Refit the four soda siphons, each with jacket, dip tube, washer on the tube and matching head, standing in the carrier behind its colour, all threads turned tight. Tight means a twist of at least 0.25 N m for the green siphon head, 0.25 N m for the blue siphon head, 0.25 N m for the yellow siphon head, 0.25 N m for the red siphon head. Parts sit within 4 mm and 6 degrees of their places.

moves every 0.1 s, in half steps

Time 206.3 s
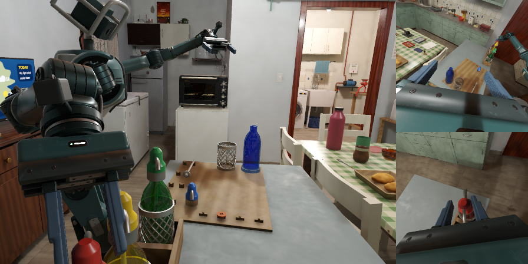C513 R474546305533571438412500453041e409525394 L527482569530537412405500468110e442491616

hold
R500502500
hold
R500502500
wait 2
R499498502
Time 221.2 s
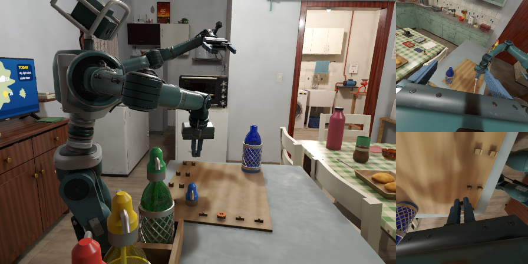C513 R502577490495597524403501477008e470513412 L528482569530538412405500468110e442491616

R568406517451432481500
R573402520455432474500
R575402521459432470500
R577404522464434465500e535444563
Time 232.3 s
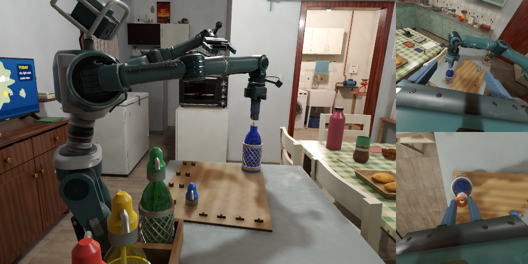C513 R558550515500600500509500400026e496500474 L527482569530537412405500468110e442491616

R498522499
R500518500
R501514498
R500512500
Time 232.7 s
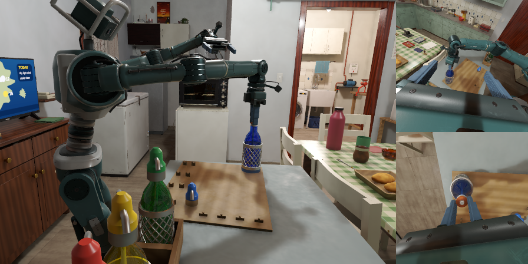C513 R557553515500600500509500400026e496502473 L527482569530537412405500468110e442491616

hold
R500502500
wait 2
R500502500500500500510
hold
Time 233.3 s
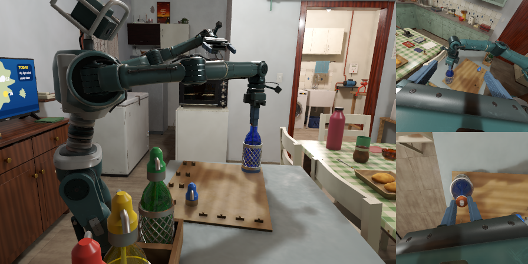C513 R557554515500600500509500400028e496503473 L527482569530537412405500468110e442491616

hold
hold
R500490500
R498474499500498500500
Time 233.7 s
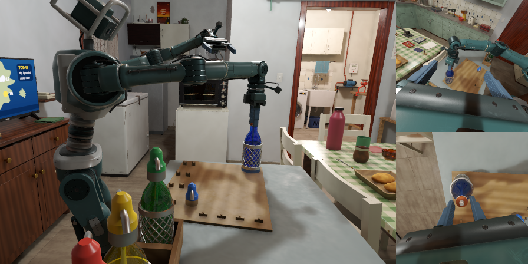C513 R557554515500600500509500400036e496502473 L527482569530537412405500468110e442491616

R481472493500490500504
R452490479500478500500
R429506467500466500500
R416520454499458502500
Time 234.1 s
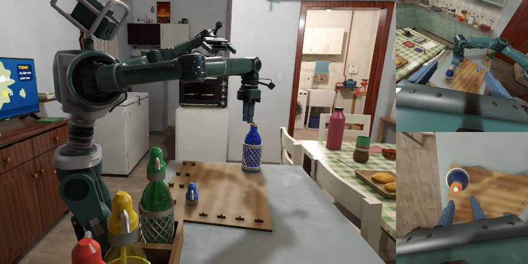C513 R548551511501600500525500403038e495500459 L527482569530537412405500468110e442491616

R411530442501452503500
R414536430501448503500
R424538420501448503500
R434540411501450503500
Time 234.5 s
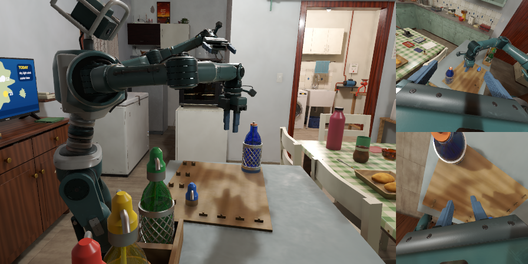C513 R531558496500600500559500419040e488504435 L527482569530537412405500468110e442491616

R437540404499450502500e437512404
R440540403499450502500
R440538403501450503500
R440540403502450501500
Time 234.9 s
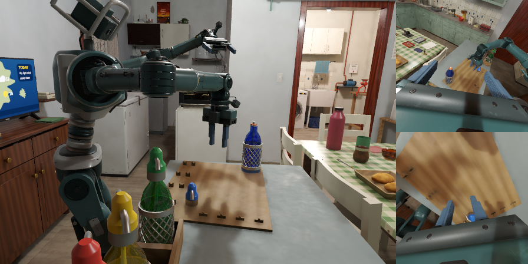C513 R518567475500600500585500447040e473508415 L527482569530537412405500468110e442491616

R440540403500450500500
R440540403499448502500
R443536410499450502500
R446534413500454500500
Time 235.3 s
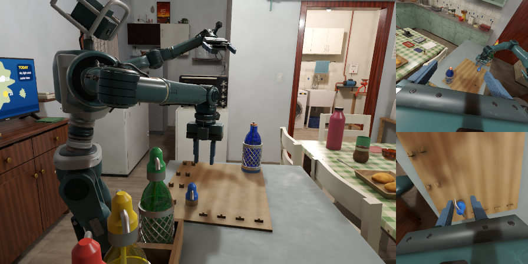C513 R505576453500600500598500482040e453512401 L527482569530537412405500468110e442491616

R456530425500460500500
R469522448500472500500
R481512472500484500500
R492504489
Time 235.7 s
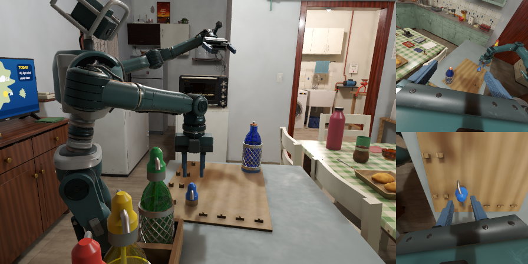C513 R498580441501600500600499504040e440512395 L527482569530537412405500468110e442491616

R499502497499498502500
hold
hold
R501512498
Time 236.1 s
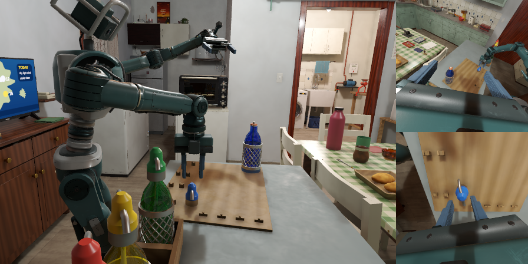C513 R498581441500600500600500505040e440512396 L528482569530537412405500468110e442491616

R499526497
R499542497
R499548497
R498540499
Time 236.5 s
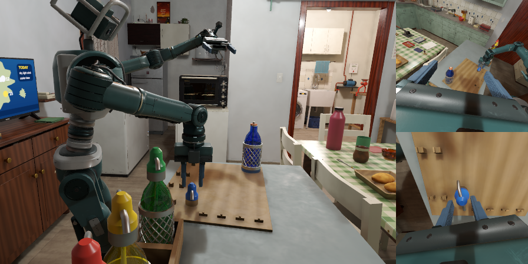C513 R498588440500600500600500505040e442512396 L527482569530537412405500468110e442491616

R500526500501500498476
hold
R500502500
hold
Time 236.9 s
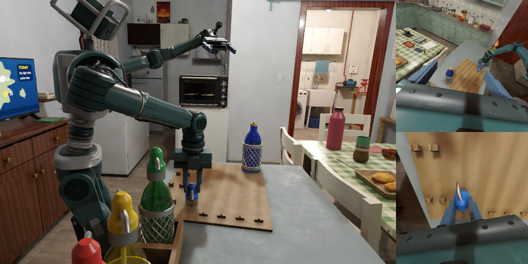C513 R497592440500600500600500505027e442512396 L527482569530537412405500468110e442491616

R502496501
R503480504
R507462508500494500500
R526450527500478500500
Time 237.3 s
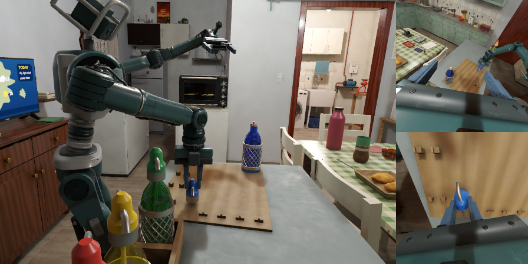C513 R498588441500600500600500507026e442512396 L528482569530537412405500468110e442491616

R548444550500462500500
R565442566500450500500
R570444573500444500500e590490540
R571446576500442500500e591482550 Le496498503
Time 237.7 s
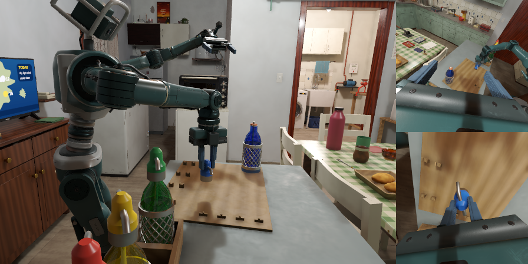C513 R511576455500600500591500542026e457511403 L528482569530538412405500468110e442491616

R572446574500444500500
R574444575500444500500
R573446576501442498500
R571446576501442498500
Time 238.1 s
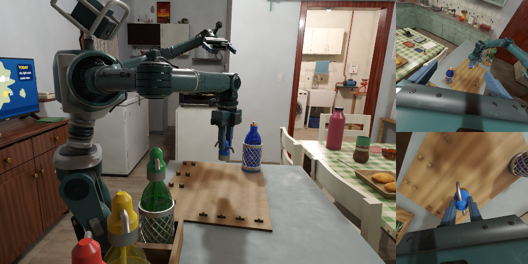C513 R526564471500600500565500576026e475507417 L528482569530538412405500468110e442490616

R572444574500442500500
R572444574500442500500
R573446576501442498500e551472592
R573446576501442498500e547470604
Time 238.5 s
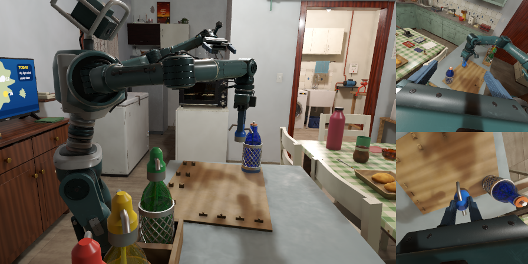C513 R542552489499600500526500597026e488502437 L528482569530538412405500468110e442490616

R572446574499444497500e539474611
R568450569499448497500e530478615
R559456560501454498500
R543468543501466498500
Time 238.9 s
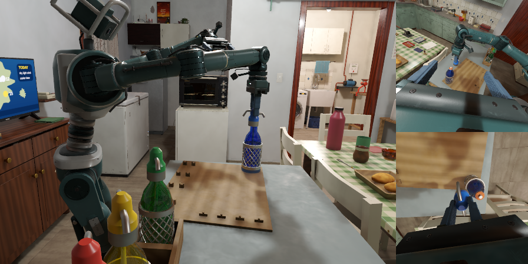C513 R556541504499600500486500599026e495497462 L528482569530537412405500468110e442490616

R527480526499478497500
R513490509
R504496500500498500500
hold
